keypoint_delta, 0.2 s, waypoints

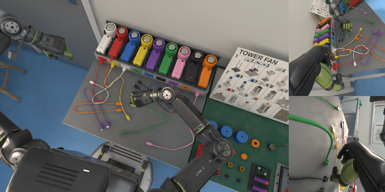R -39 912 304, -40 72 57, -80 2 -60, 14, tips 17 27 106, 17 67 108, 6 44 74, -10 40 66, -22 40 59. L -349 729 410, 1 100 0, -100 1 7, 26, tips 16 -19 106, 16 -75 107, 6 -44 74, -10 -40 66, -21 -39 59. Base. Camera 951, 1 95 32, 100 -1 0

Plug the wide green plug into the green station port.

R504499524477518463491518449t500499500i500500500m500501500r500500500l501499501 L500500500t500500500i500500500m500500500r500500500l500500499 B500500500
